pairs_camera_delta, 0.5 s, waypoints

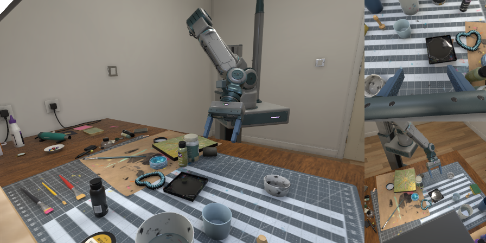R 120 48 590, -33 88 -33, -83 -11 54, 84. Camera 344, -5 -97 -25

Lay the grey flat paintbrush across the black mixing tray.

position x=-119 y=-20 z=+54 rotation rx=+1.1 ry=+17.7 rz=+4.6 grip=-8
